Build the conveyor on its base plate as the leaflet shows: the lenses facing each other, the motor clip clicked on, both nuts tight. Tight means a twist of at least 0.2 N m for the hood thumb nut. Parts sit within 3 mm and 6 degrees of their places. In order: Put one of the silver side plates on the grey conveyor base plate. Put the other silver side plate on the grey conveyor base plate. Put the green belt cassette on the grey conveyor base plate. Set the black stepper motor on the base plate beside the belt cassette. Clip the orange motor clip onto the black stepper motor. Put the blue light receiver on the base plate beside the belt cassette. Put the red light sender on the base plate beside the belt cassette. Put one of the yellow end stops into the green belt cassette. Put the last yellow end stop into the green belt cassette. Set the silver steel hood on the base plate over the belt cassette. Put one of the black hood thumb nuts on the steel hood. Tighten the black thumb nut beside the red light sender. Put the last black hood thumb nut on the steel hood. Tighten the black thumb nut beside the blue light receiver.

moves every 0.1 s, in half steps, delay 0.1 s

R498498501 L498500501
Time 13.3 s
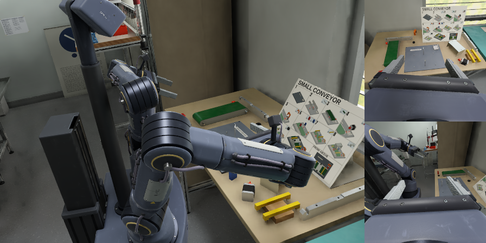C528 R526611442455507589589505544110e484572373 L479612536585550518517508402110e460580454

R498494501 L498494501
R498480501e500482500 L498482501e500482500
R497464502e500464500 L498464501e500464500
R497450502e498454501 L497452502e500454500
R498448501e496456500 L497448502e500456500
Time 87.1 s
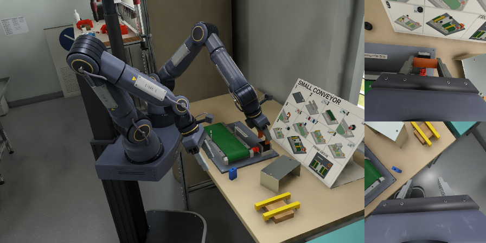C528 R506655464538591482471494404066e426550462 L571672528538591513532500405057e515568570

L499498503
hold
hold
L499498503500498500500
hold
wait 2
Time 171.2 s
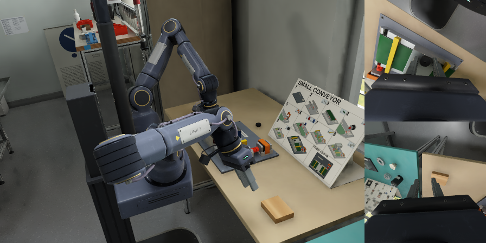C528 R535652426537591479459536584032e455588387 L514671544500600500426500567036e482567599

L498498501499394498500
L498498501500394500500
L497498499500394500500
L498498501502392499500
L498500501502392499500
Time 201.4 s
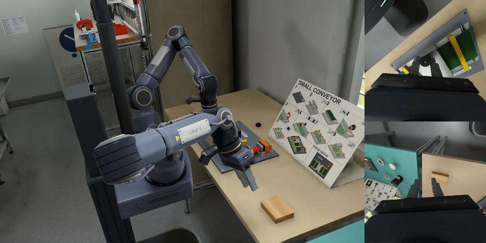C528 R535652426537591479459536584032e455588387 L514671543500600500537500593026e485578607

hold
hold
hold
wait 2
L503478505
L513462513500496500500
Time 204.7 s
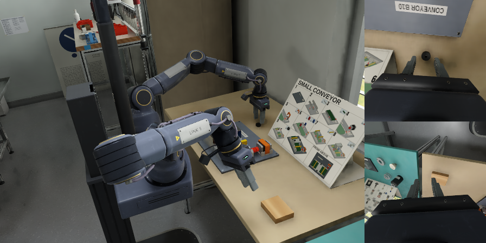C528 R535652426537591479459536584032e455588387 L578688588500600500469500595047e504607606

L497536502
L497520502
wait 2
L497498499500500500460
L497500499500500500460
L497500499500500500460
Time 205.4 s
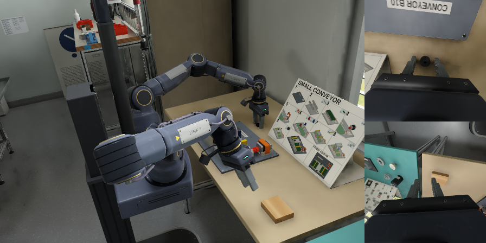C528 R535652426537591479459536584032e455588387 L577695589500600500468500595047e505611606

hold
L498498501500500500462
hold
hold
hold
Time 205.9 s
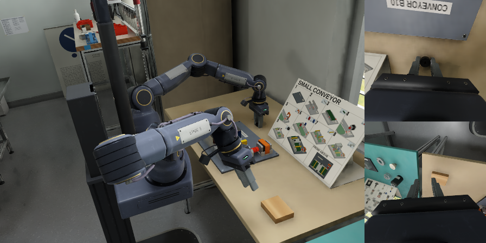C528 R535652426537591479459536584032e455588387 L577695589500600500468500595026e505611606

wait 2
L496478498
L491456494500496500500
L477446479499486498500
L461448463500476500500
L450450454500470500500
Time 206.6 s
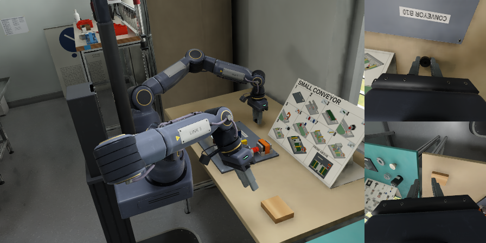C528 R535652426536591479459536584032e455588387 L574686585501600500461500592026e503606607

L447452449498466501500
L444454445498464501500
L444454445498464501500
L444454445498464501500
L442452445498464501500
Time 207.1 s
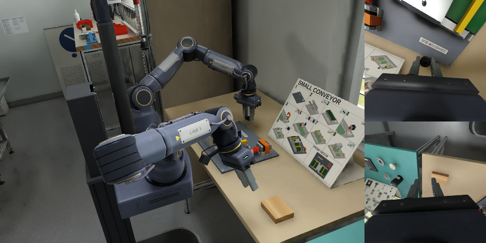C528 R535652426536591479459536584032e455588387 L560674571500600500434500575026e496591607

L443454446500466500500
L445456447500466500500
L447456449498466501500
L450462454498468501500
L462478465500476500500
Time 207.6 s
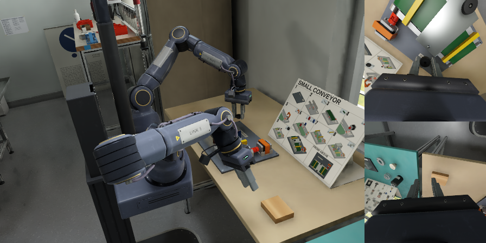C528 R535652426536591479459536584032e455588387 L546662557501600500414501551026e489578604

L477496479500486500500
L490502492
hold
hold
hold
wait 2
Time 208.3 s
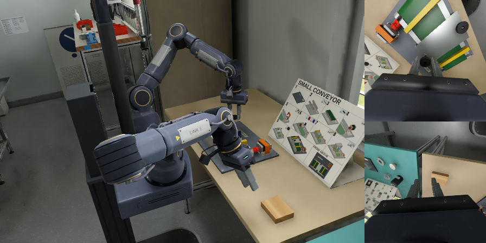C528 R535652426536591479459536584032e455588387 L542661553501600500410501543026e487574601

L496500498
L495500496499498503500
L496504498
L498512501500500500500
L497520502
L496524500
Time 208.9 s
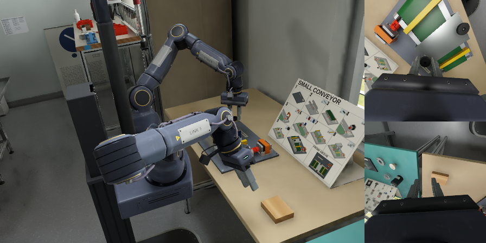C528 R535652426536591479459536584032e455588387 L542663552500600500409500542026e488575601

L496520500
L497516499
L498512501
L498512501
L497510502
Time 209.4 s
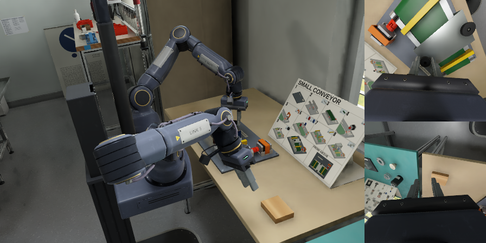C528 R535652426536591479459536584032e455588387 L542668553500600500409500542026e490577601

L496510500
L497508499
L497506499
L497502499
hold
hold
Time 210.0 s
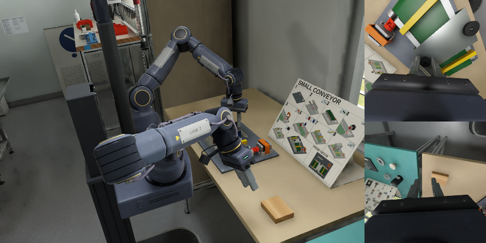C528 R535652426537591479459536584032e455588387 L542670553500600500409500542026e491578601

L497502499500538500500
L497502499500576500500
L497502499500592500500e504518514
L497502499500592500500
L497502499498594501500
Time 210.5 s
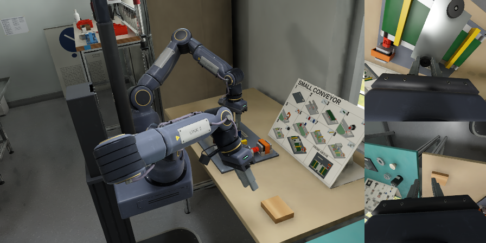C528 R535652426537591479459536584032e455588387 L542670553500600500441500581026e492580604

L497502499498596501500
L498502497500596500500
L498502497500594500500
L498502497497594499500
L498502497497588499500
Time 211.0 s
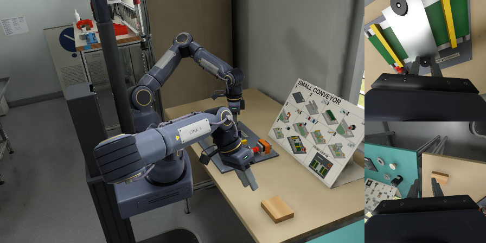C528 R535652426537591479459536584032e455588387 L542670553500600501522500597026e493586607

L498502497498558501500
hold
hold
hold
L498502497498502501510
hold
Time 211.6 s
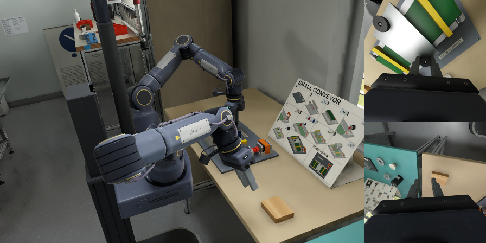C528 R535652426537591479459536584032e455588387 L542670553500600501553500585026e493589609

hold
hold
hold
hold
L497498499499476498500
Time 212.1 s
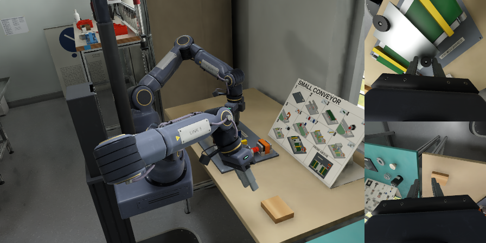C528 R535652426536591479459536584032e455588387 L542671552499600500554500584036e493590609

L496498500500432500500
L497498502500402500500
L498498501500392500500
L498498501500392500500
L497498499500392500500
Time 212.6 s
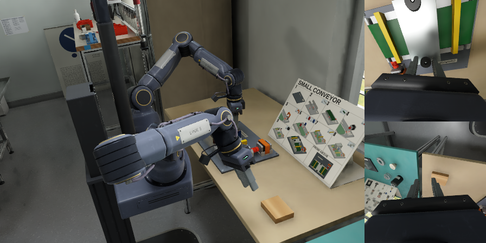C528 R535652426536591479459536584032e455588387 L542671553500600500484500599036e492585607

L497498499500392500500
L498500501501392502500
L498498501500392500500
L498498501500388500500
L497498502500392500500
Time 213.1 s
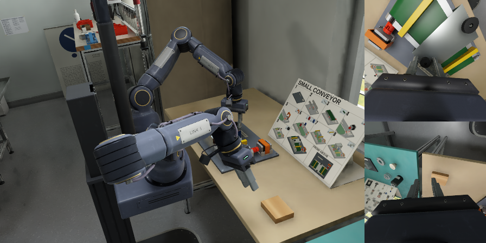C528 R535652426536591479459536584032e455588387 L542671553500600500408500540036e491578601

L498498501502392499500
L496500500502390499500
L497498499500390500500
L498498501500390500500
L498498501500394500500
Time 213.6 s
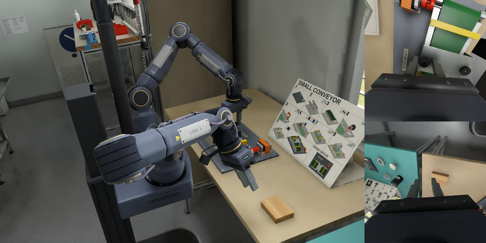C528 R535652426536591479459536584032e455588387 L542671552500600500418500443036e490572595

L497498502500392500500
L496500500500388500500
L497498499500392500500e497478464
L498498501500392500500
L498498501502392499500
